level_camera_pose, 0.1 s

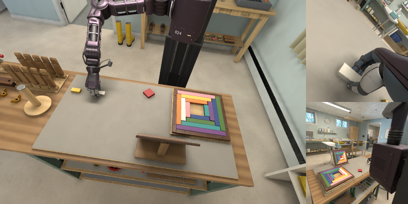R -240 638 506, 0 100 0, -3 0 -100, 19, tips 13 22 104, 20 54 105, 5 54 105, -9 34 54, -18 33 49. Base. Camera 665, 7 81 59, 100 -9 0
R440659377500600500497500400019t500500500i500500500m500500500r500500500l500500500 B500500500

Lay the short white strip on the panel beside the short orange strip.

R440658377500600500497500400004t502519495i499492498m499492497r500500499l501500499
